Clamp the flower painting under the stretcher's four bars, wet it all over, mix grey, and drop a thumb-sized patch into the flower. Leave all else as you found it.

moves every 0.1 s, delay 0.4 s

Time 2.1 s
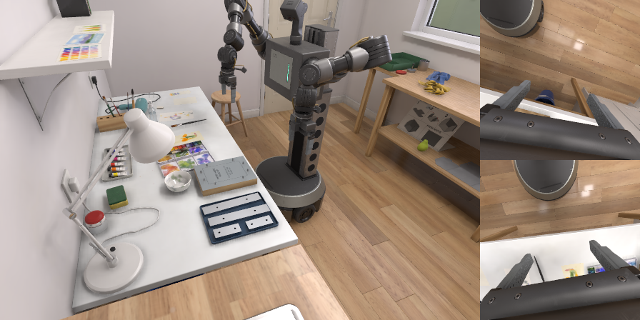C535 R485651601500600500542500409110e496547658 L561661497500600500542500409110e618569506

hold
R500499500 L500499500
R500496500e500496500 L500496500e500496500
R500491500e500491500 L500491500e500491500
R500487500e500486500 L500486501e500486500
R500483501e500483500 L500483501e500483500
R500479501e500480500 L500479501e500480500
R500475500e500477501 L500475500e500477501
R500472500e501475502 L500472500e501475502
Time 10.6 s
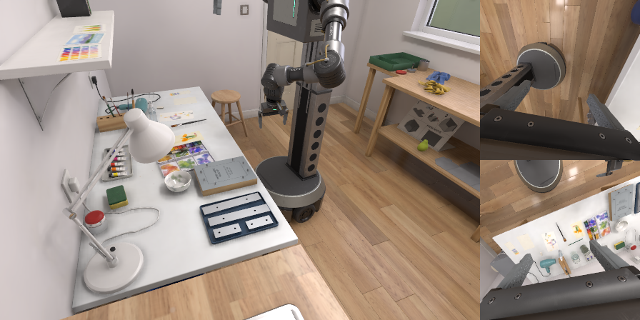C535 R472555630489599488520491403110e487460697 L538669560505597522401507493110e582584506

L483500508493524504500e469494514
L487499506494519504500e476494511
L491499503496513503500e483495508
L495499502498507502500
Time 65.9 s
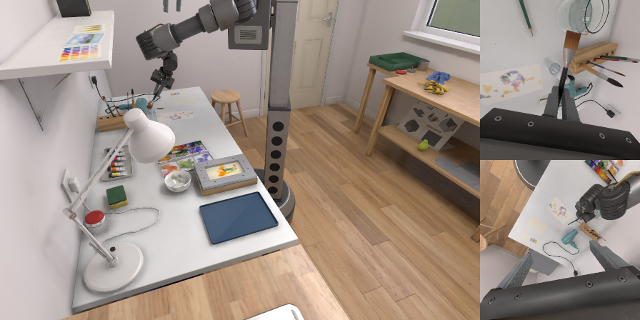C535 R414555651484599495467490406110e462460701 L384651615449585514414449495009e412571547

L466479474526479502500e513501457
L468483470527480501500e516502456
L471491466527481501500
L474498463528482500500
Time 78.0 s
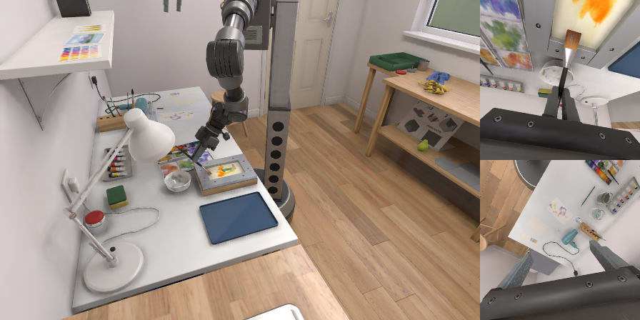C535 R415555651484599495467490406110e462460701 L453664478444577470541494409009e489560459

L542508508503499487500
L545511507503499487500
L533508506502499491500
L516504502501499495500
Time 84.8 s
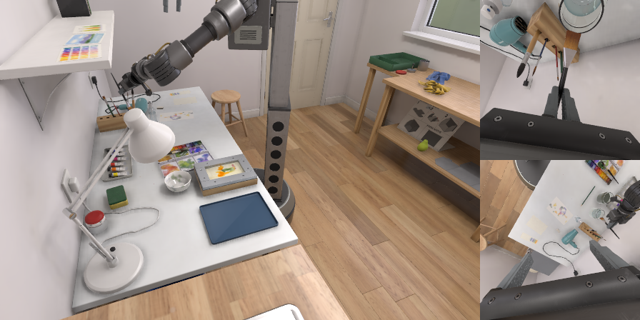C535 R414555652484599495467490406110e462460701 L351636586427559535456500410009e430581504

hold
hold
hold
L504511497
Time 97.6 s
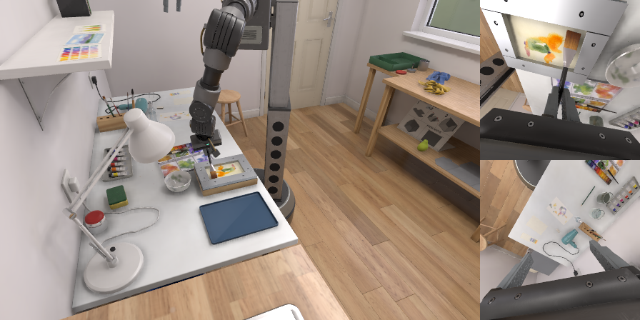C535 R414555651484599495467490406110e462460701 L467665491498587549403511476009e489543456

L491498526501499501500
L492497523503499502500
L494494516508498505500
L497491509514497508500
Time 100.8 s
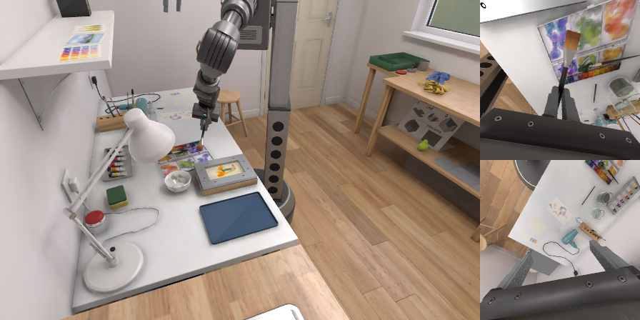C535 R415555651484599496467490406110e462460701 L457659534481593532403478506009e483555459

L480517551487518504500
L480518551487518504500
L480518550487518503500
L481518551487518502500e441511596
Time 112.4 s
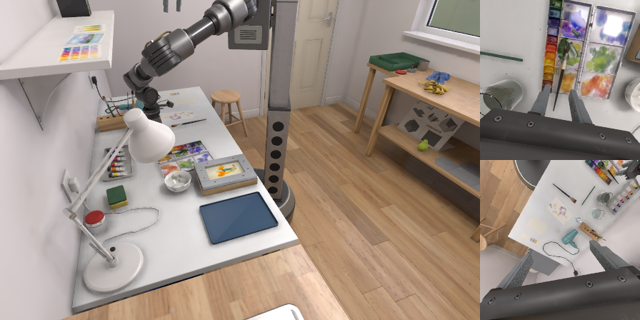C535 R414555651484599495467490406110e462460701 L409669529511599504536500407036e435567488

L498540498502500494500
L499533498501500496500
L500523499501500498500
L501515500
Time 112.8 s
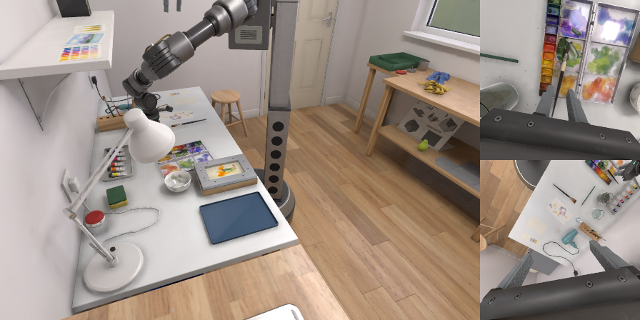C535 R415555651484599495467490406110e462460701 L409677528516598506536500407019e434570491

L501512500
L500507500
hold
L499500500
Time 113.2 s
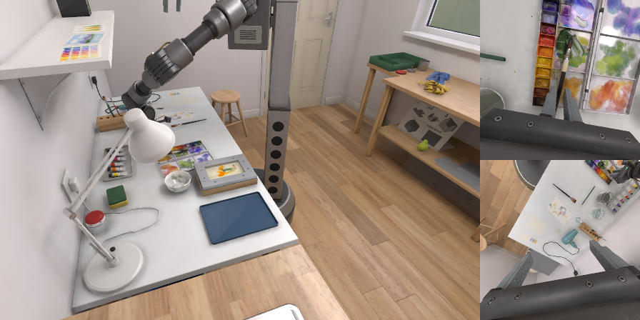C535 R414555651484599495467490406110e462460701 L409689527522597508536500407014e432578499

hold
hold
L501500500500500500486
hold
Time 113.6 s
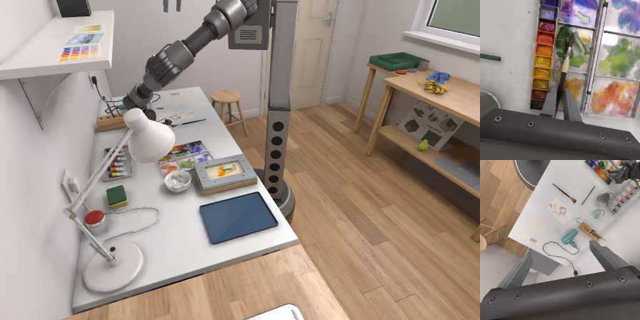C535 R414555651484599495467490406110e462460701 L409692527521597508536500407014e432581501

L500500500
hold
hold
hold
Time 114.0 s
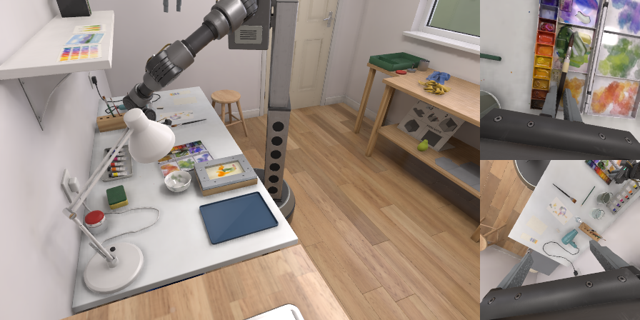C535 R415555651484599495467490406110e462460701 L409692527521597508536500407010e432581501

L500494500
L500483500
L499470501500500501500e499479484
L497460504501501502500
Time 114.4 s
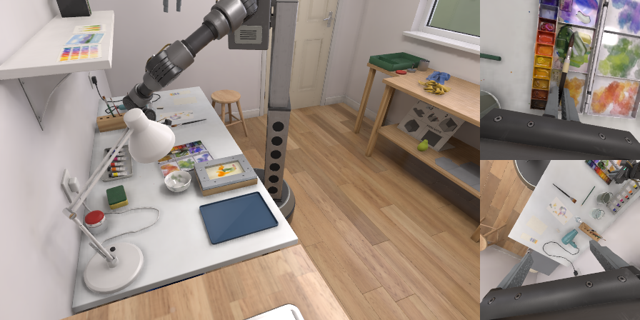C535 R414555651484599495467490406110e462460701 L409692527521597508536500407008e432581501

L490456512503505507500
L479457523507509513500
L470460532509513519500
L466462535508514521500
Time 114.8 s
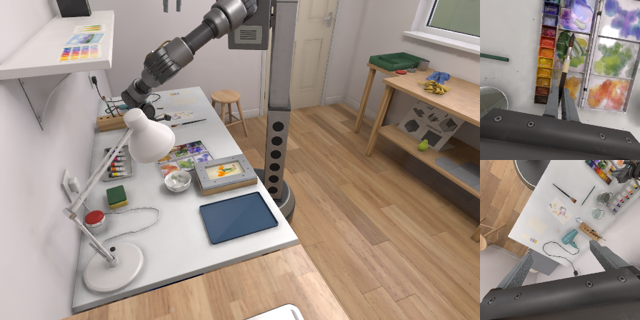C535 R414555651485599496467490406110e462460701 L409684528520598508536501407008e432577498

L464463536507514522500
L462462537506513523500e500487494
L463465536505513523500e499491497
L462465537504513524500e497493500
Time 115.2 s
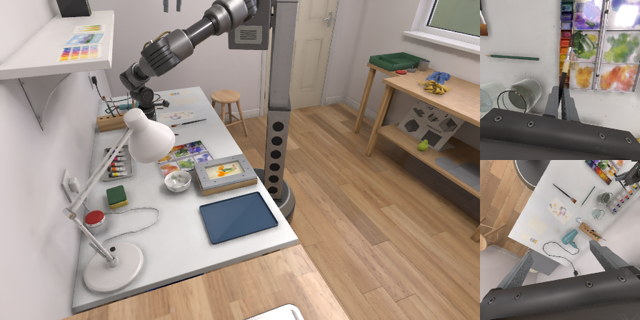C535 R415555651484599495467490406110e462460701 L400667537503599515521514403008e434567490

L462467537502513524500e495497504
L460468539501512526500e493500508
L459471540500511526500e491504512
L459475541499511526500e490509516
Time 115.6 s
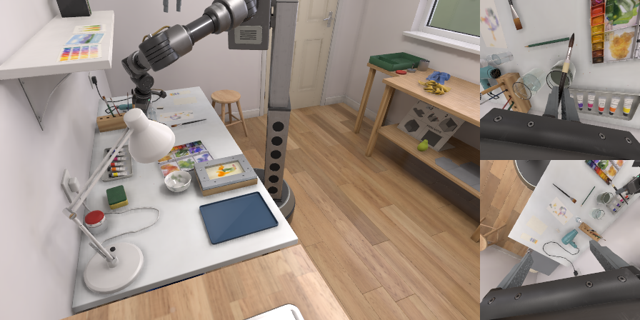C535 R414555651484599495467490406110e462460701 L386653551477594525497525403008e434562488

L458481542497510526500e488514521
L459488542496509526500e488519526
L464496538496507524500e489521527
L473502528497505518500
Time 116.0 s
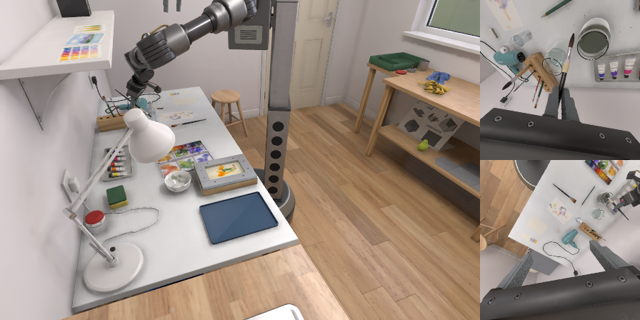C535 R415555651484599496467490406110e462460701 L370641567451581531474520406008e431562491

L484505517498503512500
L493503507
hold
hold
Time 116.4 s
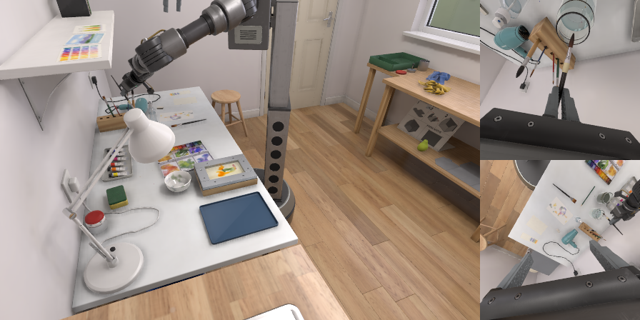C535 R414555651484599495467490406110e462460701 L354637582431563535459504409008e426568500

hold
hold
hold
hold
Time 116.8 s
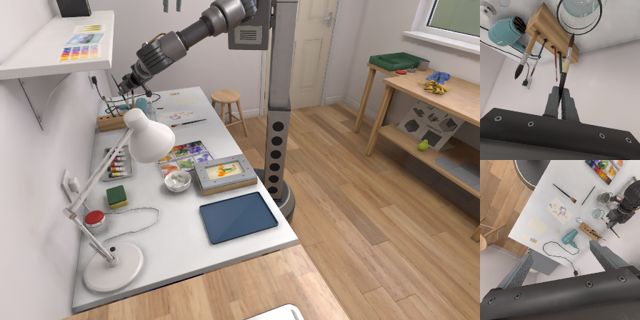C535 R414555651484599496467490406110e462460701 L352637585427559535457500410008e425572504

hold
L504511498
L507523497
L510530496
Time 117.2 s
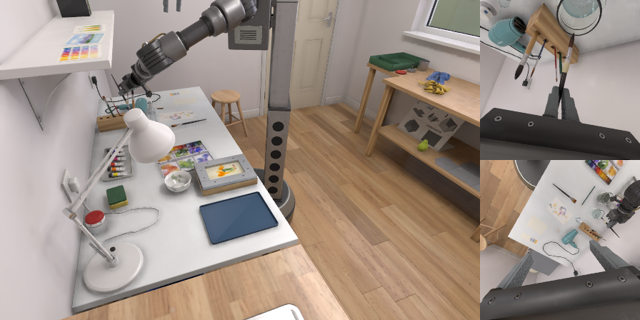C535 R414555651484599495467490406110e462460701 L352638585427559535457500410008e425572504

L511530495
L512530494e507514502
L511530495
L509525496
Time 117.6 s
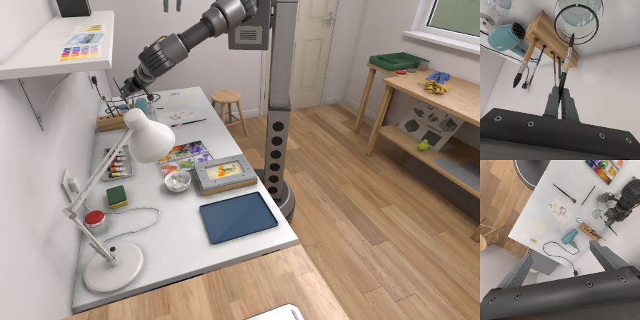C535 R415555651484599495467490406110e462460701 L353643585427559535457500410008e426574505

L509523497
L505512497
hold
hold
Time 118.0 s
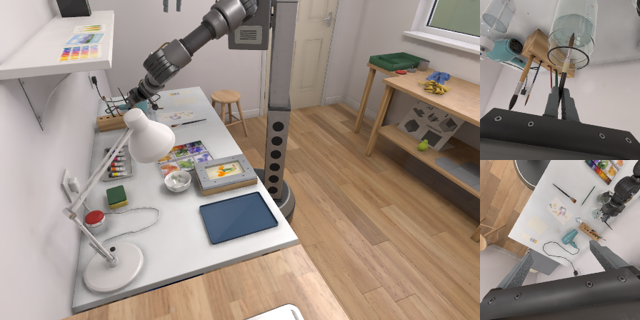C535 R414555651484599495467490406110e462460701 L357655582427559535457500410008e429580506

hold
L496488502
L491475505
L487466506e490480497
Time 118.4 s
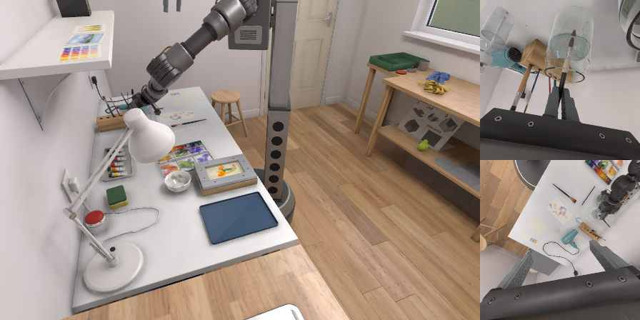C535 R414555651484599495467490406110e462460701 L359659582427559535457500410008e431584506

L488466506e489479498
L488466506
L491467506499501499500
L506471501498504497500
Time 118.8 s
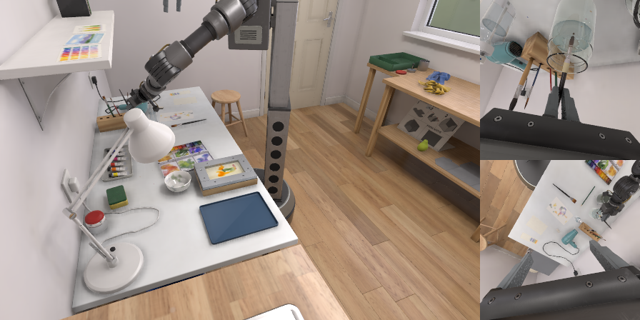C535 R414555651484599495467490406110e462460701 L356652583427559535457500410008e429580505

L526479495496507494500
L545492490495510491500e507478475
L555506489495512489500
L560518489494513489500
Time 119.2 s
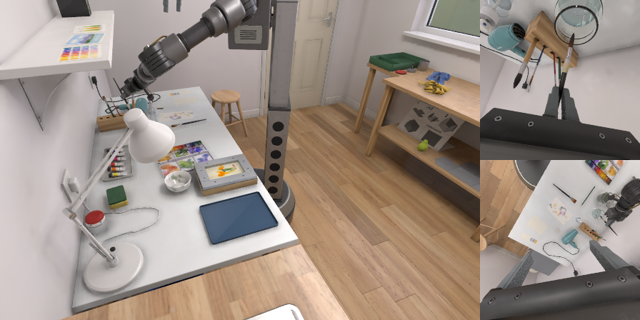C535 R414555651484599495467490406110e462460701 L353640585428559535456500410008e426574505

L558525491494513489500
L556529492495514490500e512502487
L555531493495515492500e512504488
L555531492495515493500e513506489
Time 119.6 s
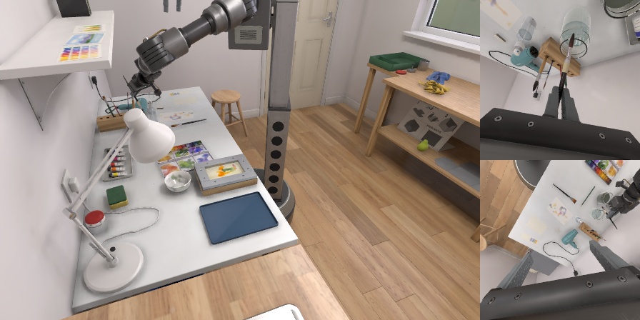C535 R415555651484599495467490406110e462460701 L370638581440569540444500417008e429567496

L556532491494515494500e513509491
L554529490494514495500e514510491
L555529489494514497500e515511491
L555525488495514497500e516509490
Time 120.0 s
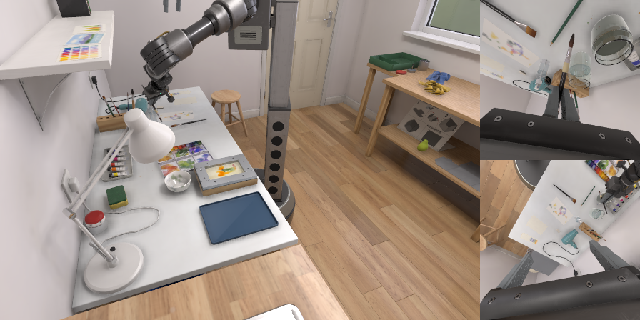C535 R414555651485599495467490406110e462460701 L392649578457579544430501429008e434567490

L552521487495513498500e516508490
L543515489496511498500e513506492
L533510492497508499500e510504494
L517504496498505499500
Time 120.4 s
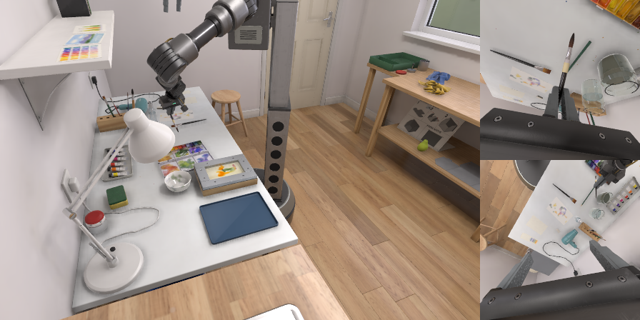C535 R414555651484599495467490406110e462460701 L414661574470584545417501444008e439571487

hold
L500500500500500500500
hold
hold
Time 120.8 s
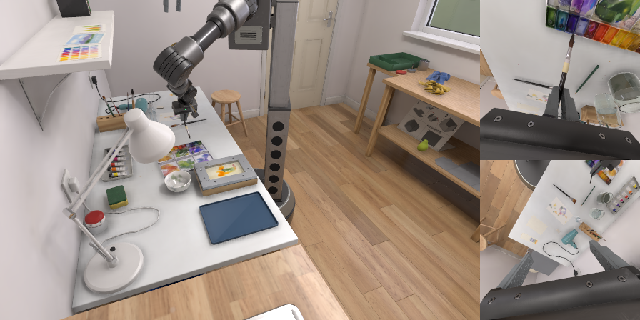C535 R415555651484599495467490406110e462460701 L430666570478587544410500456008e445574483

hold
hold
hold
hold
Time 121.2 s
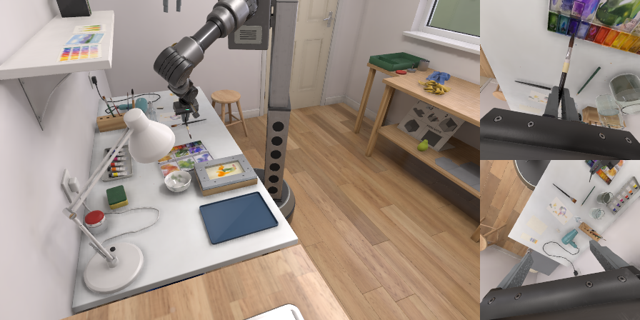C535 R414555651484599495467490406110e462460701 L430667570479587544410500456008e445574483

L500513500
L500524501
L500527501
L499519500
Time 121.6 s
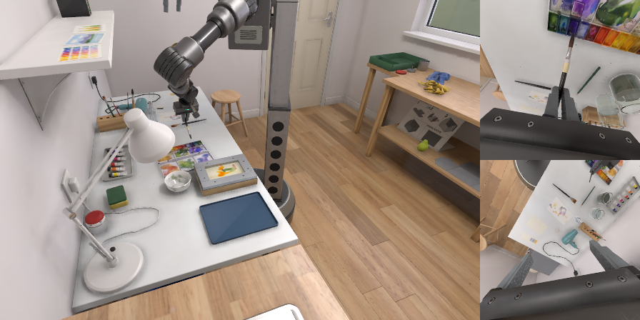C535 R414555651484599495467490406110e462460701 L430666570479587544410500456008e445574483

L499511501
L500504503
L502500498
L503499494
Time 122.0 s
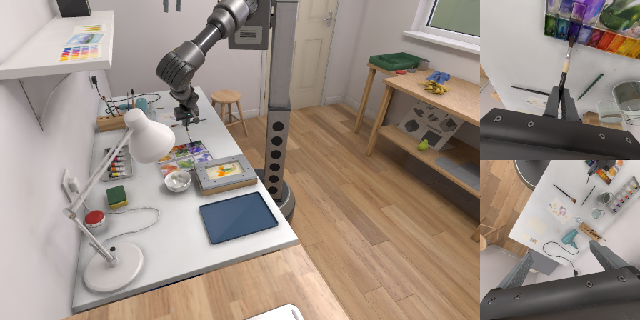C535 R414555651484599495467490406110e462460701 L430675570479587544410500456008e446578485

L501500497
L498500504
L499500502
L502500497
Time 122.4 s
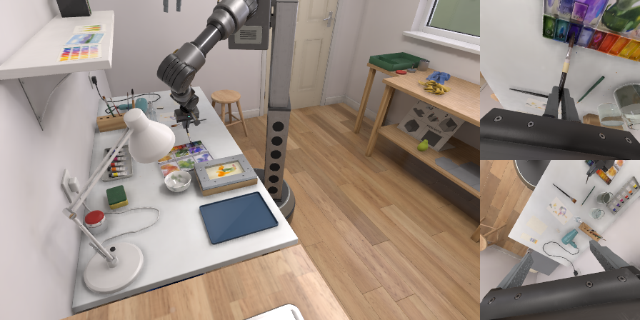C535 R414555651484599495467490406110e462460701 L430676570479587544410500456008e446580486

L501500498
L499499504
L499499502
L502499496
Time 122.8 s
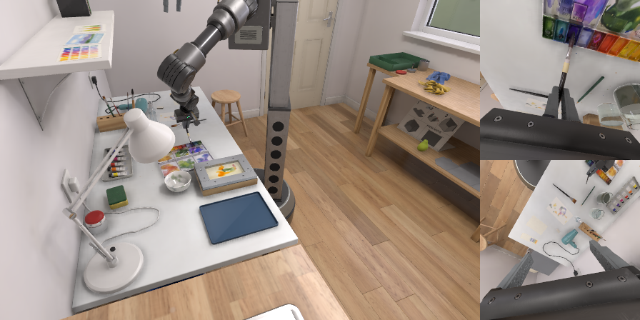C535 R414555651484599495467490406110e462460701 L430676569479587544410500456008e446580486

L499493495
L493486498e494488497
L479487495
L468494487
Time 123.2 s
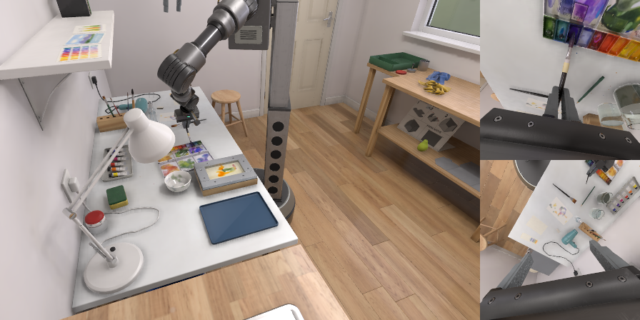C535 R415555651484599495467490406110e462460701 L430676570479587544410500456008e446580486

L460499482
L460500480
L460499480
L460499480
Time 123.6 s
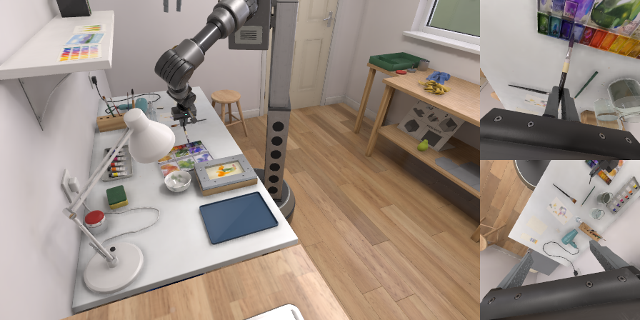C535 R415555651484599496467490406110e462460701 L426672567478587544410500456008e445576484

L463501482e490492505
L468504485
L479509490
L491513496
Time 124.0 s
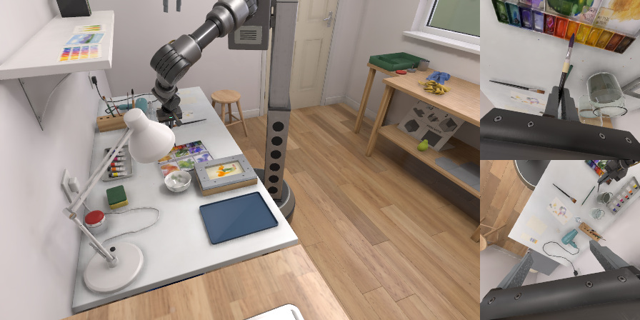C535 R414555651484599496467490406110e462460701 L408672559479587544410500456008e442571484

L498510501
L499504502
L502500498
L504500494
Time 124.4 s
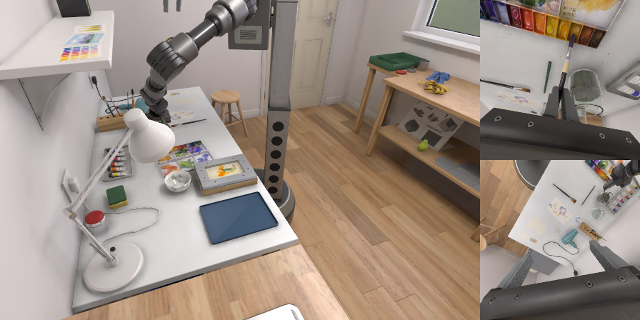C535 R414555651484599495467490406110e462460701 L399675555479587544410500456008e439570486

L502500498
L498500504
L499499502
L502499496
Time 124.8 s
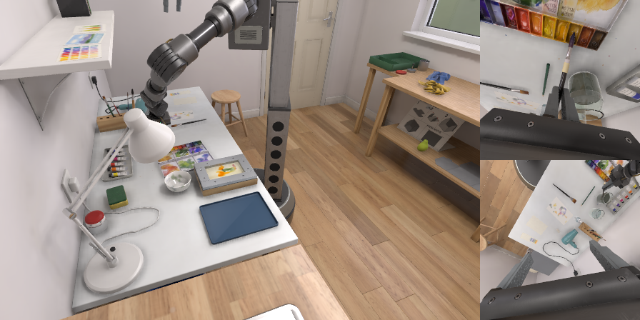C535 R414555651484599495467490406110e462460701 L399676554479587544410500456008e439572487

L501500498
L498500504
L499500502
L502500496
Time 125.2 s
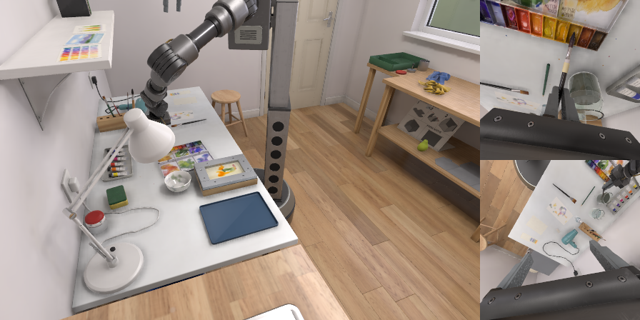C535 R414555651484599495467490406110e462460701 L399676554479587544410500456008e439572487

L501500499
L498499505
L499499502
L502500495
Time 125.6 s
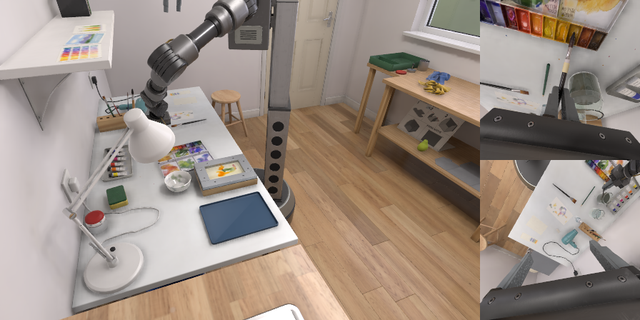C535 R414555651484599495467490406110e462460701 L399676554479587544410500456008e439572487

L501500498
L498500504
L499500503
L502500495
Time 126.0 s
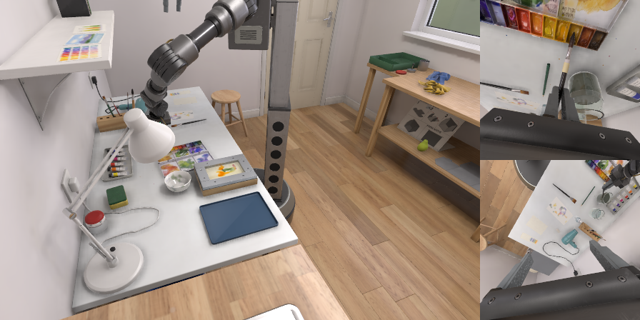C535 R414555651484599495467490406110e462460701 L399676554479587544410500456008e439572487

L504500494
hold
hold
hold
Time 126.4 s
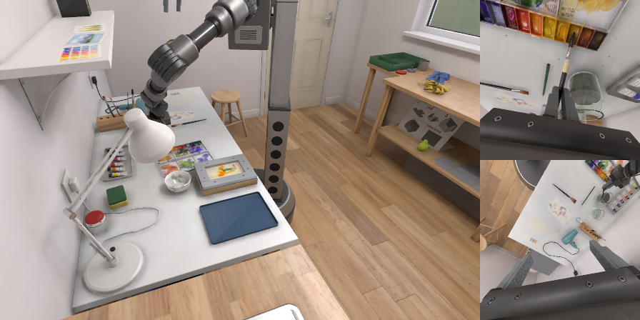C535 R414555651484599495467490406110e462460701 L399676554479587544410500456008e439572487

hold
L499492498
L498485494e500487493
L499487481e505485488
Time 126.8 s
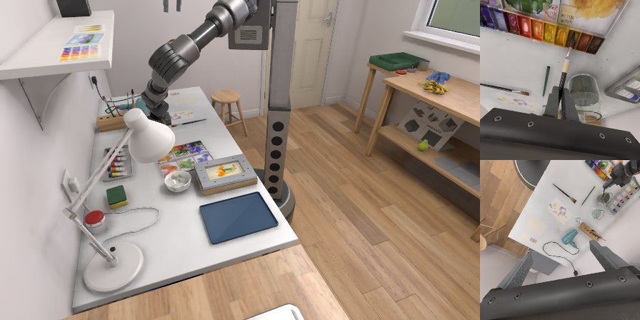C535 R415555651484599496467490406110e462460701 L400676553479587544410500456008e441572486

L503498471
L504509474
L502514487
L499511492
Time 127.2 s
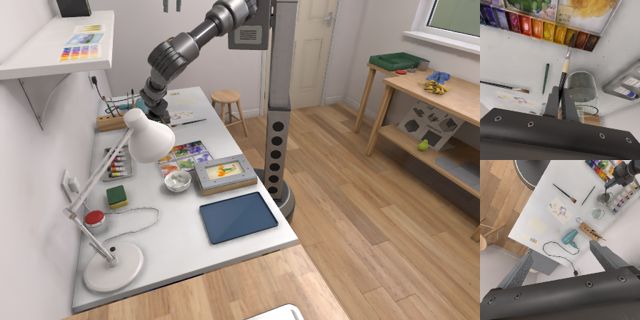C535 R414555651485599495467490406110e462460701 L399673552478587544410500456008e441570484

L499505491
L504500492
L509499499
L506499505
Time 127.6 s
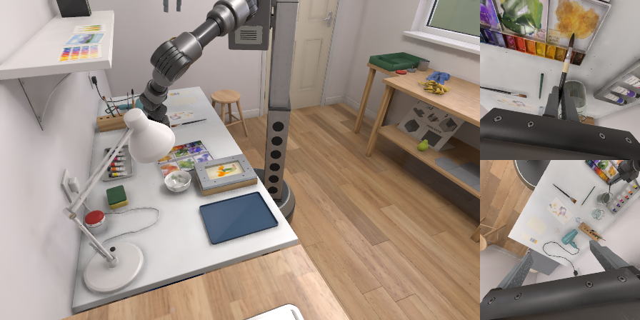C535 R415555651484599496467490406110e462460701 L400676543479587544410500456008e444569481

L499500508
L493500504
L492500497
L499500492
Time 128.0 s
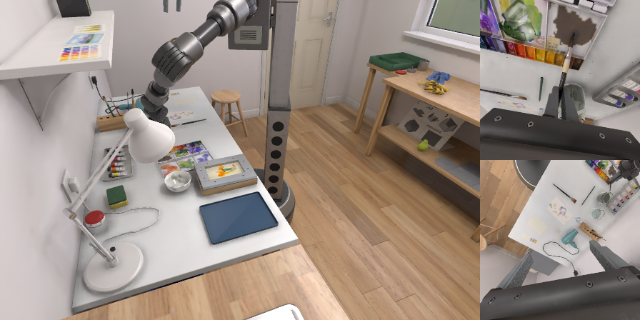C535 R414555651484599495467490406110e462460701 L402676541479587544410500456008e445569480

L507500494
L509500502
L503499508
L495495508
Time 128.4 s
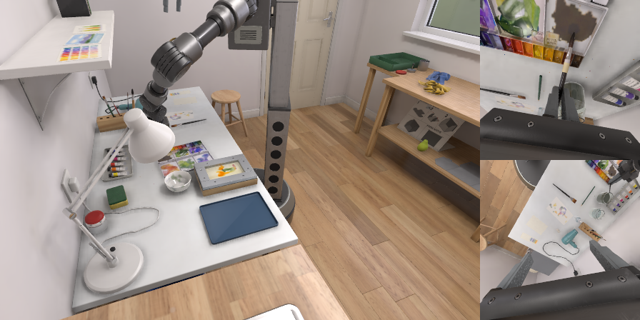C535 R414555652485599495467490406110e462460701 L399677542479587544410500456008e444569481

L488490503
L486485499
L489483497e496487498
L495488497
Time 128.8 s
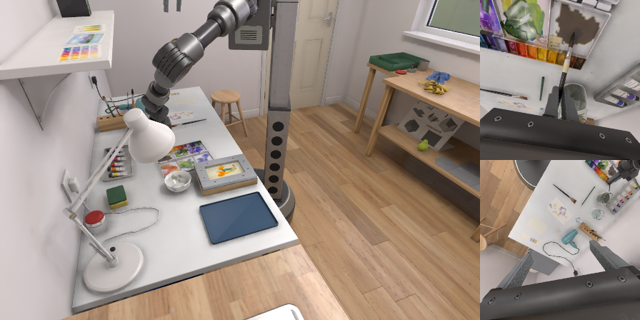C535 R415555651484599496467490406110e462460701 L402676542479587544410500456008e445569480

L498494498
hold
hold
hold
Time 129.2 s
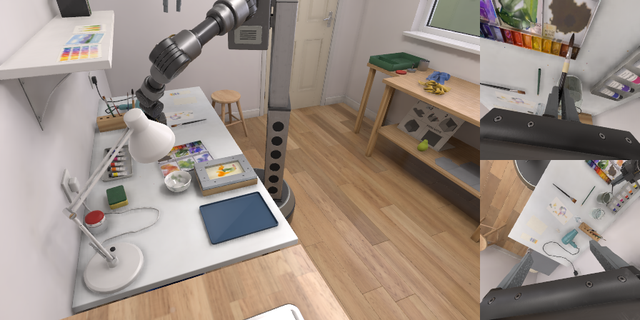C535 R414555651484599495467490406110e462460701 L397671542478587544410500456008e444566480

hold
hold
L512500510
L524501520
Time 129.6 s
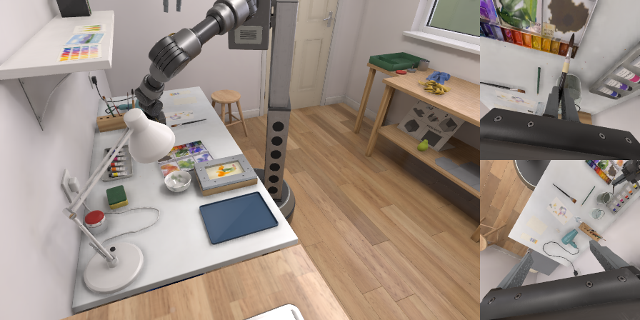C535 R414555651484599495467490406110e462460701 L397670542479587544410500456008e443565480

L533502527
L535502529
L536502531
L536502530e500510505
